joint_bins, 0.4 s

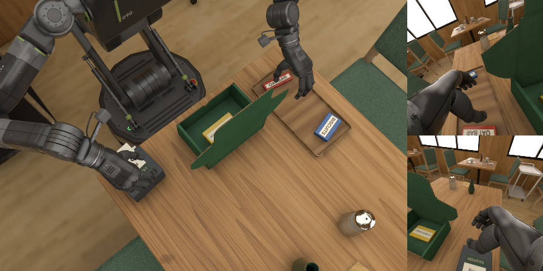R joints 62 70 -35 112 86 -66 46, 505 -266 963, 0 53 -85, 100 1 0, 33, tips 15 23 124, 21 70 125, 4 71 125, -12 71 122, -27 73 109. L joints 111 62 -112 117 51 -48 85, 541 224 851, 12 -27 -95, -99 -13 -8, 70, tips 15 -4 124, 21 -89 125, 4 -89 125, -13 -89 121, -27 -88 110. Torso joints 191. Base. Camera 808 -311 1891, -28 21 -94, 63 78 -1

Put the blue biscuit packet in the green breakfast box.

128 128 128 128 128 128 128 88 128 128 128 128 128 128 128 128 128 128 128 128 128 128 128 121 95 123 52 160 151 92 188 128 128 128 128 128 128 128 128 128 128 128 128 128 128 128 128 128 128 128
